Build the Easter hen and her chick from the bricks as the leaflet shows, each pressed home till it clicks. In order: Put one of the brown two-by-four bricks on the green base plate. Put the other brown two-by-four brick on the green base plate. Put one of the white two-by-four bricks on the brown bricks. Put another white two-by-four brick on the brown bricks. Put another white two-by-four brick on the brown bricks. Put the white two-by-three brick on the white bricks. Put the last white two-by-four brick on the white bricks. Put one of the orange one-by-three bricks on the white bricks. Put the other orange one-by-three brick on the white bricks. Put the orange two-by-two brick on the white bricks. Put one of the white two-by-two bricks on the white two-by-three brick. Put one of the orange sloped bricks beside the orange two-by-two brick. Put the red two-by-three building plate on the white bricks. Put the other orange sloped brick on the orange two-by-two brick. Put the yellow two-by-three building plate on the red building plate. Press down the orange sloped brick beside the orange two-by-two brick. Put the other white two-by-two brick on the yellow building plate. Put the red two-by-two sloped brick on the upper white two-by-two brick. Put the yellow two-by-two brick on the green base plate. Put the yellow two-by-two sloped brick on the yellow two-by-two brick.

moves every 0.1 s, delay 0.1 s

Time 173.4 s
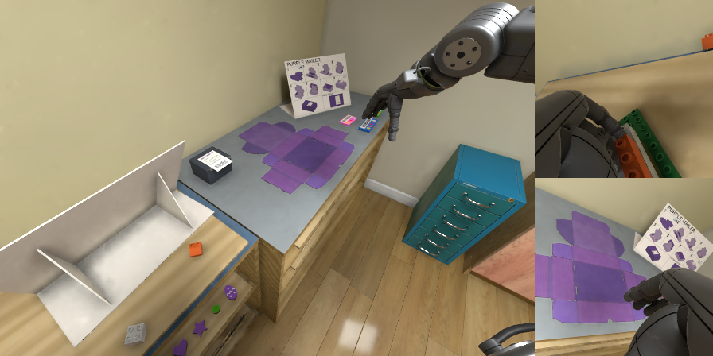C543 R563559358500600500479500598081t513490603i518589604m503590605r489590602l476588586e611514273 L341624262498599512599501511028t513489604i513434605m505462553r491464547l482465543e380554189 E488543

hold
hold
L500502499t501484498i501516497
L500505499t501483498i501517497
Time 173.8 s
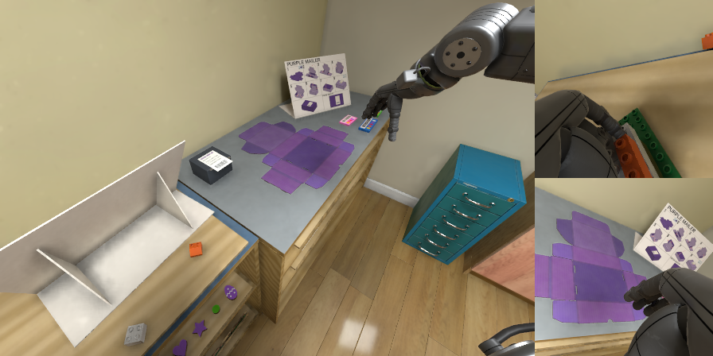C543 R563559358500600500479500598081t513490603i518589604m503590605r489590602l476588586e611514273 L341624262498599512599501511028t513489604i513434605m505462553r491464547l482465543e380554189 E488543

L500507499500499500500
L500509499i502517497
hold
L500506499
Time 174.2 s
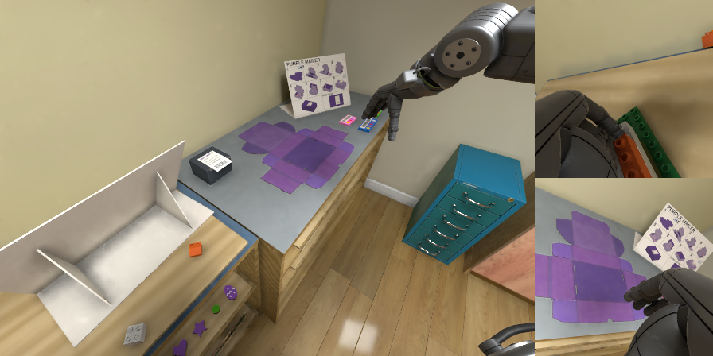C543 R563559358500600500479500598081t513490603i518589604m503590605r489590602l476588586e610514273 L341625262498599512599501511028t513489604i512434605m505462553r491464547l482465543e379555190 E488543

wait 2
E502500
E516500
E542500
E575499
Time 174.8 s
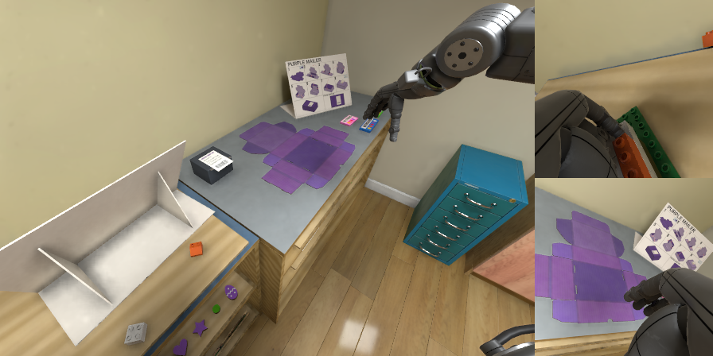C543 R567559356500600500482500598081t513490603i518589604m503590605r489590602l476588586e611514270 L342625267498599512600501508028t513488604i513434605m505462553r491464547l482465543e378555194 E490543

E607499
E632499
E646499
E648499
